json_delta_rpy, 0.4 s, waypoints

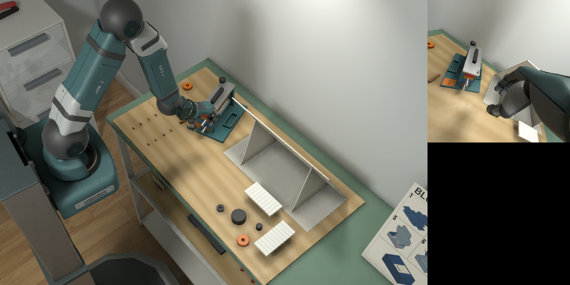R 489 39 195, 3 6 -100, 100 -4 3, 37, tips 15 21 125, 21 73 125, 4 73 126. Base. Camera -62 -895 1467, 33 52 -78, 83 -56 -2

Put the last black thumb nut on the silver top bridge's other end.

{"arm": {"position": {"x": -40.0, "y": -81.9, "z": -26.6}, "rotation": {"roll": -4.1, "pitch": 0.5, "yaw": -5.9}, "thumb": {"thumb_x": 0.2, "thumb_y": -0.1, "thumb_z": 0.0}, "index": {"index_x": 0.0, "index_y": -0.4, "index_z": 0.0}, "middle": {"middle_x": 0.0, "middle_y": 0.1, "middle_z": 0.0}}}
